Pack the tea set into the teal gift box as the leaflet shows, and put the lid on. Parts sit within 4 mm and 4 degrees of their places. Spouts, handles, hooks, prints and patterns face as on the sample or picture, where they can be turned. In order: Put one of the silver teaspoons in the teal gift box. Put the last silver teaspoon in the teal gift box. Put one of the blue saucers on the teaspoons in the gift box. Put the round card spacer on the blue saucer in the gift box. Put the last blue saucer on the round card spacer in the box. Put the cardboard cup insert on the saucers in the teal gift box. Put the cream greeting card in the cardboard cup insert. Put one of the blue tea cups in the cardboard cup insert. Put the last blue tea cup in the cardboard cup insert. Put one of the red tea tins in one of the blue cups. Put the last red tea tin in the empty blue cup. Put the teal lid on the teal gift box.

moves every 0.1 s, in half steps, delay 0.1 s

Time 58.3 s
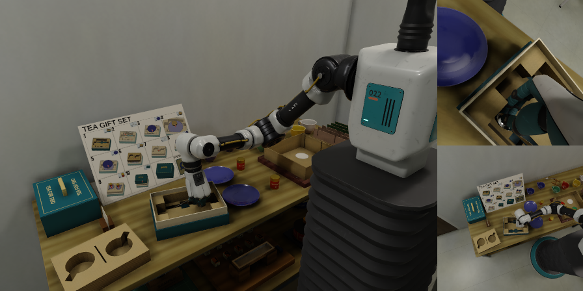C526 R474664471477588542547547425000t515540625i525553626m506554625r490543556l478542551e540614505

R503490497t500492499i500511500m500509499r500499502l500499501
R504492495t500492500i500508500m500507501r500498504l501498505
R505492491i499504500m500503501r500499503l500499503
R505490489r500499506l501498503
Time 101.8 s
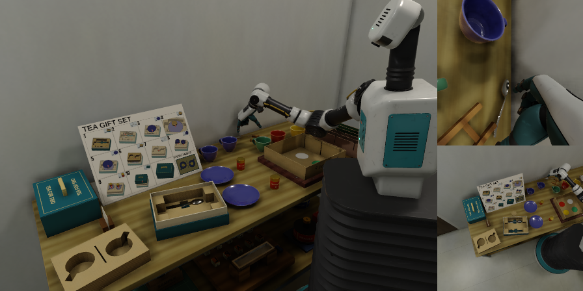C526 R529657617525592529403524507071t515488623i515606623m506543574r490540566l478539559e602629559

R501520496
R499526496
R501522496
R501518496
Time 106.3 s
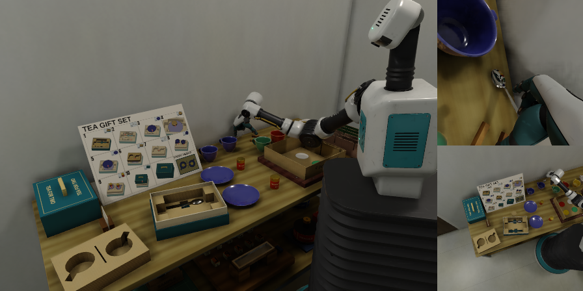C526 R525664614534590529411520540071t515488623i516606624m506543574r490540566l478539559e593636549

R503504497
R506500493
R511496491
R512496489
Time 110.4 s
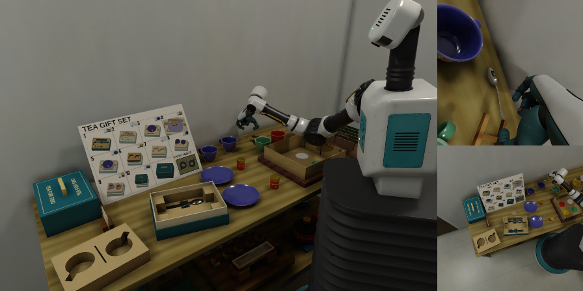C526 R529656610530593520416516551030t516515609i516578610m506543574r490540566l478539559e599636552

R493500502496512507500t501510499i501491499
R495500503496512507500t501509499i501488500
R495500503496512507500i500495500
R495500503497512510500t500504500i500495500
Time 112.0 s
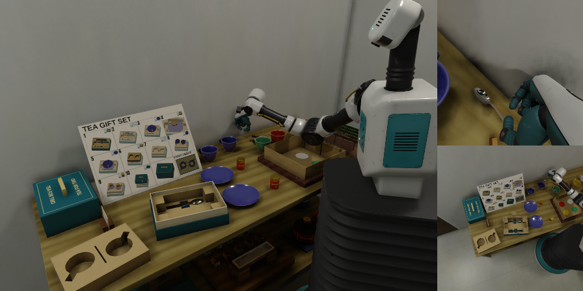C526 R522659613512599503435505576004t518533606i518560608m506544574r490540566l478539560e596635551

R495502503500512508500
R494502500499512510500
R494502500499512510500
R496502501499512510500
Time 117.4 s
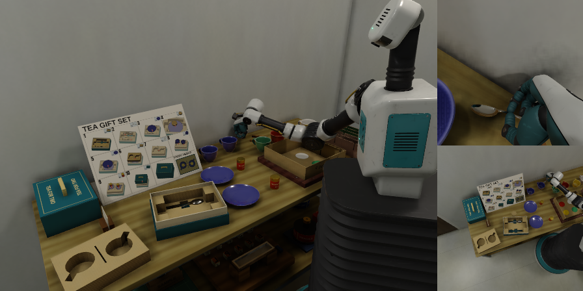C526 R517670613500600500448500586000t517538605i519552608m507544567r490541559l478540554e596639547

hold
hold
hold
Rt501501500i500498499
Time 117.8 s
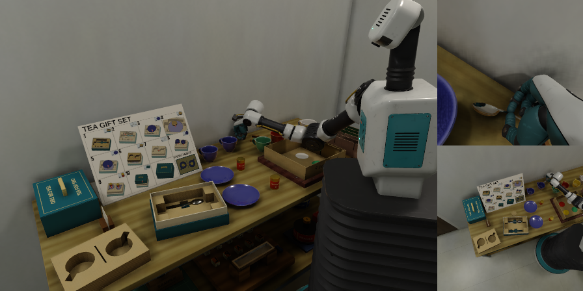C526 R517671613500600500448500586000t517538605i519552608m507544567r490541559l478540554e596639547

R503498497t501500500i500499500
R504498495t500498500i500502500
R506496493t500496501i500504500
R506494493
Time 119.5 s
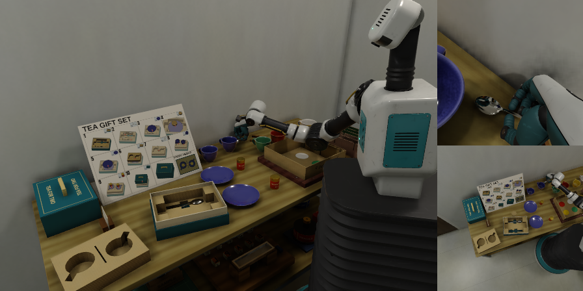C526 R519672611501600500438500578001t518536606i518559608m507544574r490540566l479539559e600640549

R499496498500474500500
R499496498499482502500
hold
hold
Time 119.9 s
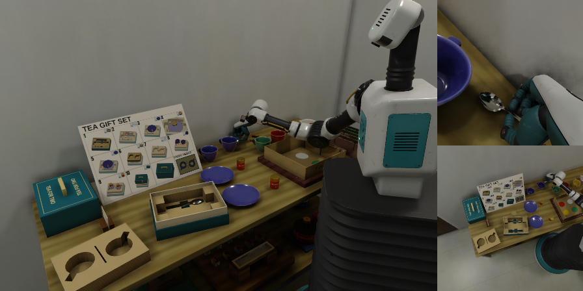C526 R518672611500600500425500566001t518536606i518559608m507544574r490540566l479539559e602638551

hold
Rt500504500i501494499
hold
Ri501495499
Rt500498500i500500499
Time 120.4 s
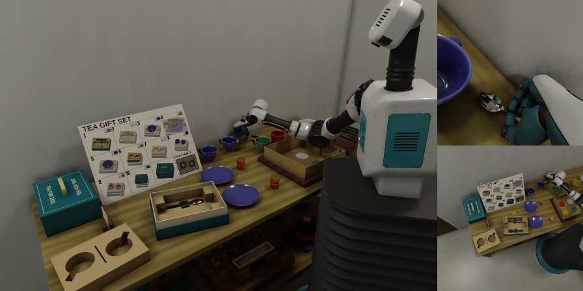C526 R518672611500600500425500566000t518538606i519555608m507544574r490540566l479539559e603638551

Rt500501498i500498498m500500499r500500499l500500499
Rt501504497i501496497m500500497r500500497l500500497
Rt500502499i500497499
Rt500502499m500500497r500500497l500500497
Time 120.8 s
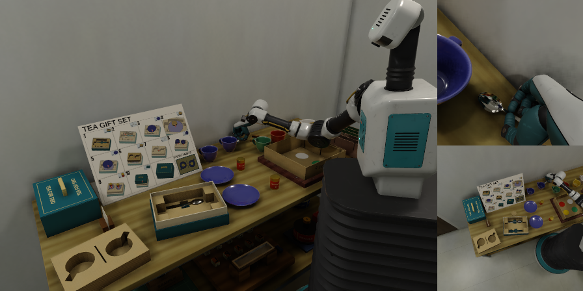C526 R518672611500600500425500566000t518538605i519553607m507544573r490540565l479539558e603638551

Ri500497499m500500497r500500497l500501498
Rm500500497r500501498
Rt500503499l500501499
hold
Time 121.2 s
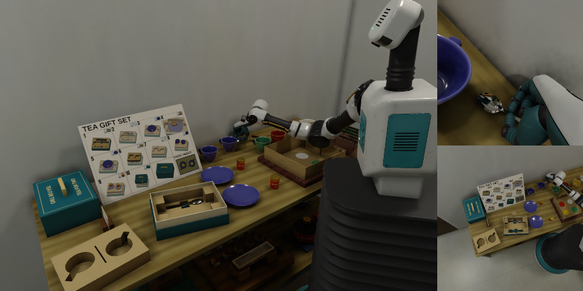C526 R518672611500600500425500566000t518537605i519553607m507544569r490540561l478540555e603638551

R502490499
R502484499
R502478499
R501476496
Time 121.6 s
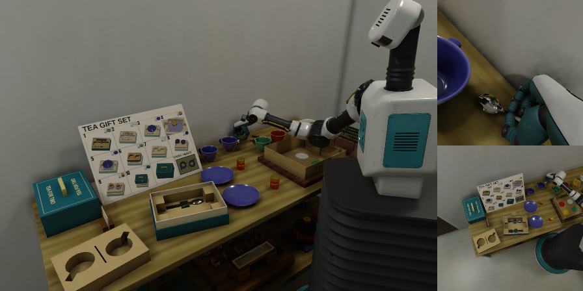C526 R518671611500600500425500566000t517538606i519553607m507544568r490541561l478541555e603638552

R501472496
R501470498
R502478499
R502488499
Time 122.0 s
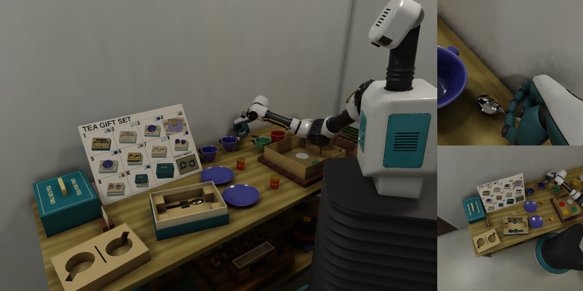C526 R518666611500600500425500566000t517538606i519553607m507544568r490541561l478541555e603637553

hold
hold
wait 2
R512494501498496499500
R526492505494492498500
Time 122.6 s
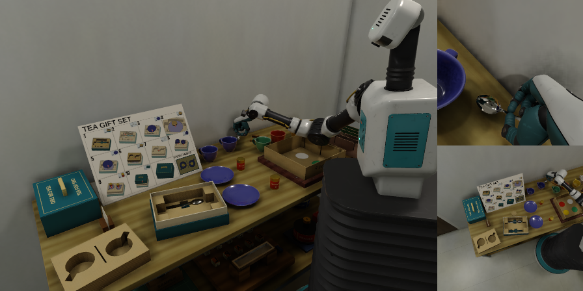C526 R518665611500600500425500566000t517538606i519553607m507544568r490541561l478541555e603636553

R537492509490490497500
R543492508489488495500
R547492509487486494500
R547494509487486496500
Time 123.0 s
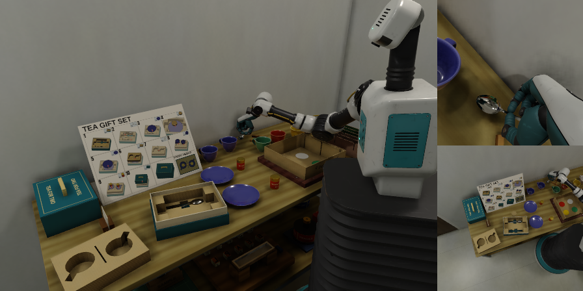C526 R525665613502600494421505561000t517538606i519553607m507544568r490541561l478541555e610632559

R541498510488488497500
R534502506490490497500
R526506503492492498500
R520508504
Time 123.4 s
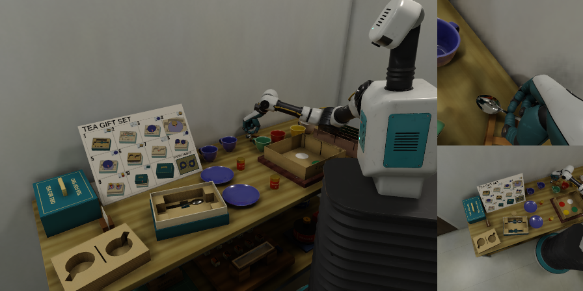C526 R533665615506599486416512553000t517538606i519553607m507544568r490541561l478541555e617626564

R514510502498498499500
R509510498498498499500
hold
hold
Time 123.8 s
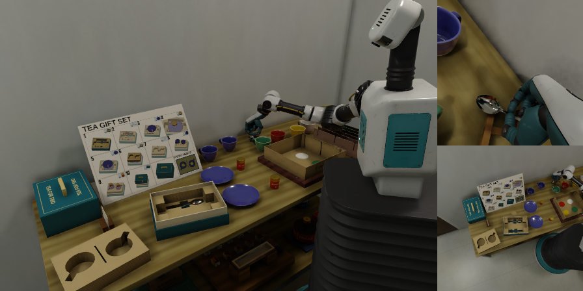C526 R536668615507598484415514550000t517538606i519553607m507544568r490541561l478541555e620625565

R501496498
hold
hold
R504500499499498502500
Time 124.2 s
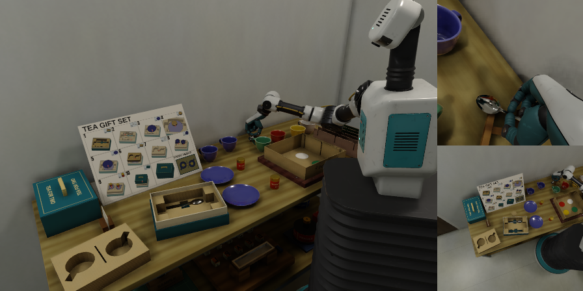C526 R536668615507598484415514550000t517538606i519553607m507544568r490541561l478541555e619625565

R504502499496498505500
R504502499
hold
hold
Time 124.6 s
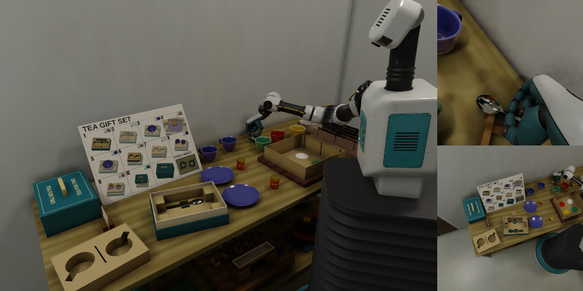C526 R536669615505598482414513549000t517538606i519553607m507544568r490541561l478541555e620625566

hold
Rt500502499i500498499
Rt501500500i500499500
Rt500498500i500502500
Rt500495500i499505500
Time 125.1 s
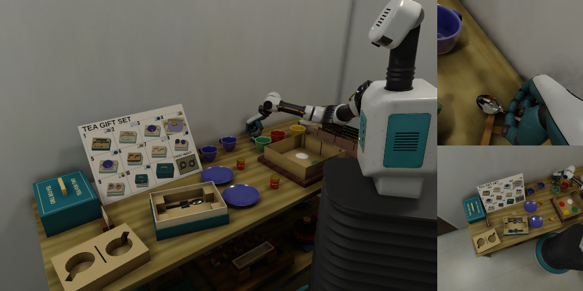C526 R536669615505598482414513549000t517538606i519553607m507544568r490541561l478541555e620625566

Rt500493501i499510500m500500502r500500501l500499501
Rt500496500i499508500r500500502l500499503
Rm499501503l501498503
Ri500501501m499500504r500500502l501499503
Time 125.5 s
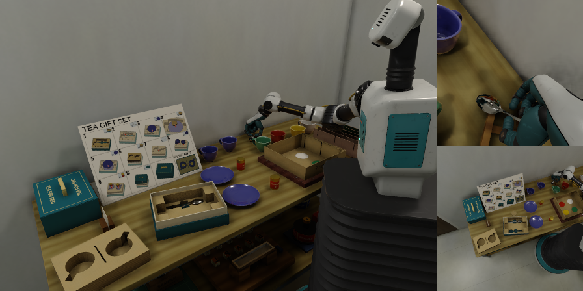C526 R536669615505598482414513549006t517532606i518561607m507544569r491541562l478540556e620625566

Rt500500501m500500502r500500502
Rm500500502
Rm500500502r499500502l500500501
R502492499
R502484499
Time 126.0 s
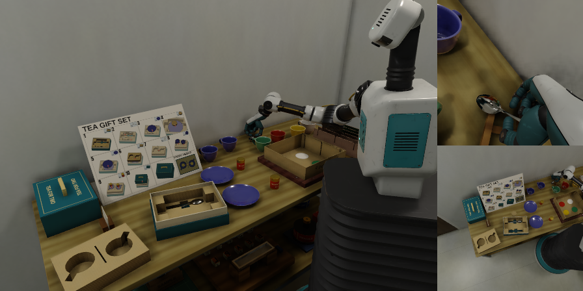C526 R536669615505598482414513549006t517532607i518563608m506544573r490541565l479539559e620625566

R501474496
R498464493502496494500
R493456488504488485500
R486450483507482477500
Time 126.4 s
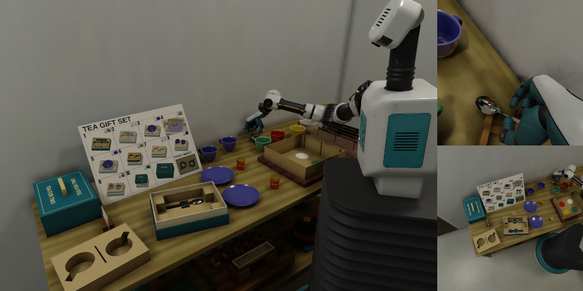C526 R536665615507598483414514549006t517532607i518563608m506544574r490541565l479539559e620623566

R485448481507482475500
R488458484506486479500
R496476491
hold
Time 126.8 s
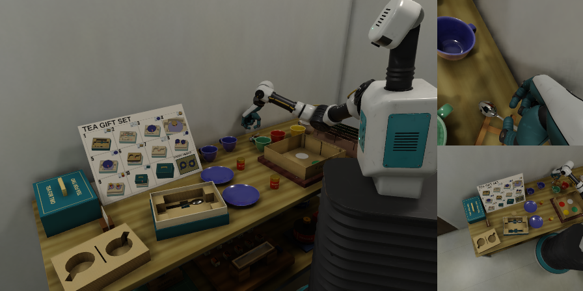C526 R534656613523597489412526539006t517532607i518563608m506544574r490541565l479539559e606625563

hold
hold
hold
Rt501497504i499504506m500500504
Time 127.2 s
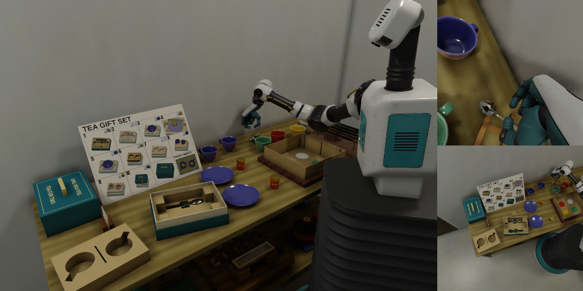C526 R534656613525596489412527539006t517532607i518563608m506544574r490541565l479539559e605624563

Rt501486514i498517515m499505523
Rt500471517i500531516m498528544
Rt498463511i507535508m500552543
Rt499472502i506521501m501554524
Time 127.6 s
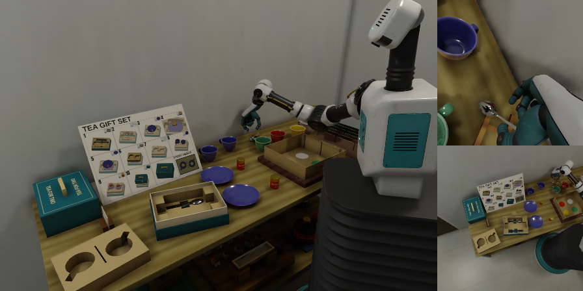C526 R534656612525596489412527539034t518516621i516582624m505550601r490541565l479539559e605624563

Rt498485498i505509499m502532505
Ri502504499m501515500
hold
hold
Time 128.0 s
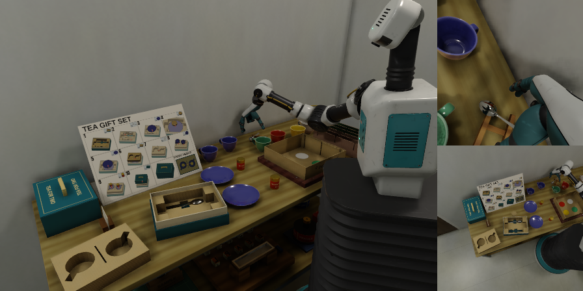C526 R534656613525596489412527539096t516489623i523605625m506603625r490541565l479539559e605624563

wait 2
R499496496501498498500t499512502i500493502m500493500
R495496494499496496500t499517501i500488501m500488499
R494496492498496493500t500515501i500487501m500489500
R496498493498496493500t500511500i500490499m500488500
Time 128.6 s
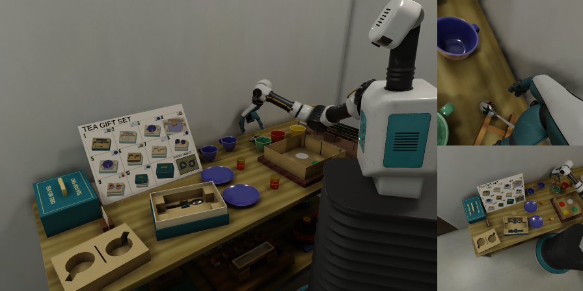C526 R533656612526596489412528537085t515498625i524598626m506599625r490541565l479539559e603625562

R496500493498496493500t500513500i500490500m500488500
R495500494498496493500t500514500i500489500m500488500
R496500493498496493500t500512500i500488500m500488500
R496500493497496495500t500509500i500489500m500488500
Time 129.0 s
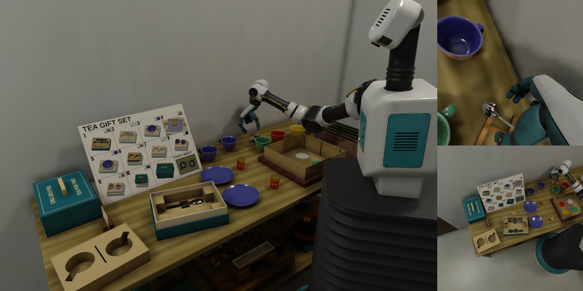C526 R532656611531594488412534535054t515515625i524584626m506584625r490541565l479539559e597624561

R496500493497496495500t500509500i500488500m500488500
R496500493498496493500t500509500i500487500m500488500
R496500493500496494500
R494498492500494494500t501504499i500497499m500497499
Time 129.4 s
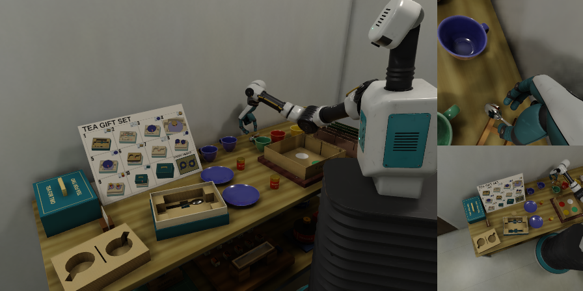C526 R531657610536592487413538531027t515526625i524568626m506568625r490541565l479539559e592624559

R496500493498494493500t500503500i500496500m500496500
R496500493498496493500t500502500i500498500m500498500
R496500491498496493500t500505498i499496499m500497499r500500499l500501498
R496500493500496494500t500502500i500498500m500499500r500500501l500501500
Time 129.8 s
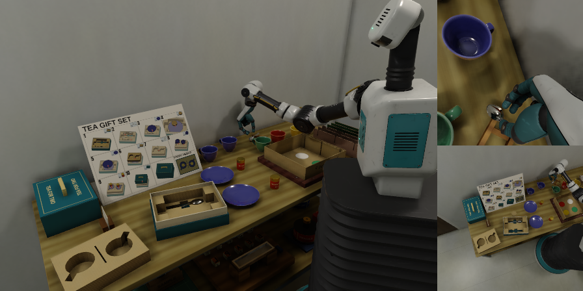C526 R530658609541590487414543528016t515531624i524562626m506562625r490541565l479539559e587622557

R496500493499496496500t500505499i500497499m500497499r500500499l500500499
R496500493498496493500t500498500i500501500m500501500r500500501l500500501
R496500493498496493500t500503499i500498499m500498499r500500499l501500500
R496500493500496494500t500498501i500501501m500500501r500500501l501500501
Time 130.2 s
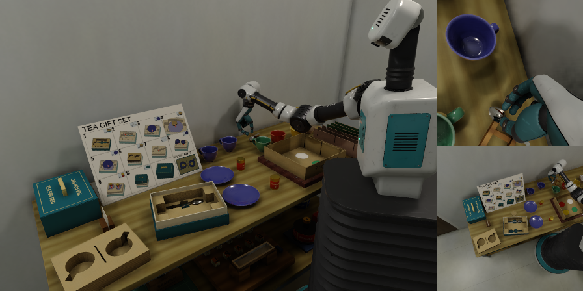C526 R529659608545588487415547525010t515535623i523560625m506560624r490541565l478539559e583621555

R496502491500496494500m500500501
R498500493498496493500
R498500493498496493500
R496500493499496496500
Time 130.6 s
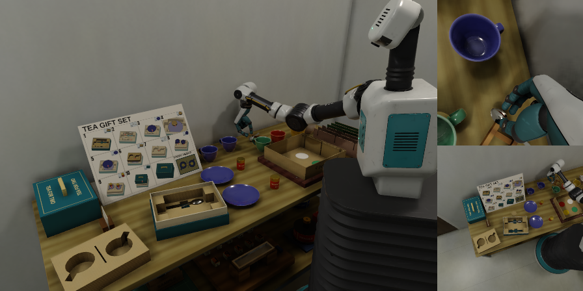C526 R528659608550586487417551522012t515533624i523561626m506561625r490541566l479539560e578618553

R496502493500496494500
R498502493500496494500
R498502493500496494500
R498502493500496494500
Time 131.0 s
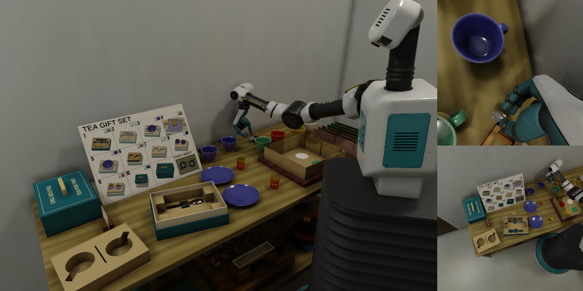C526 R527660607554584488419555519012t515533624i523561626m506561625r490541566l479539560e574615552

hold
hold
hold
R506508495
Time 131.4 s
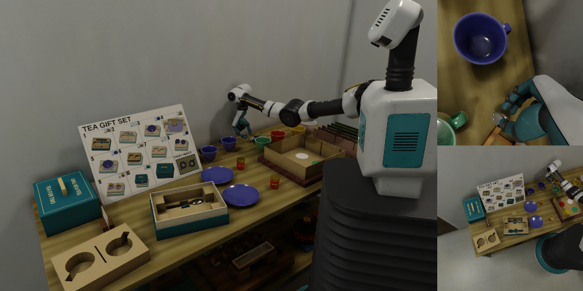C526 R527661606556582489420557517012t515533624i523561626m506561625r490541566l479539560e572613551

R508520494498500501500
R510524495
R510518495
R508510494
